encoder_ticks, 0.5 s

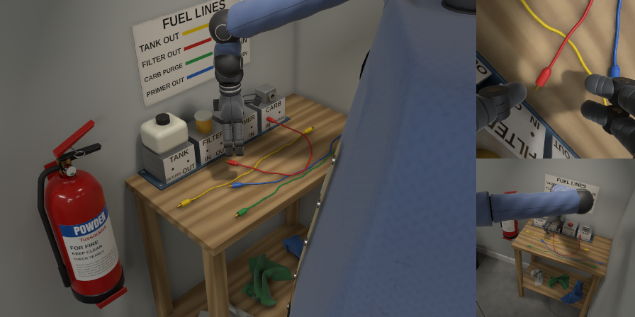R joints 83 79 -107 93 -67 -3 -11, 589 -721 83, -1 0 -100, -41 91 0, 58, tips 0 -42 169, 15 39 169, -15 38 169. Torso joints 890. Base. Camera 64 424 919, 34 -75 -57, -92 -39 -4
2995,2951,832,3110,1282,2013,1928,58,0,-42,169,15,39,169,-15,38,169,890,0,0,2048

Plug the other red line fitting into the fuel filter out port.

2981,2940,812,3086,1317,2013,2015,33,0,-31,159,15,24,160,-15,24,160,893,0,0,2048
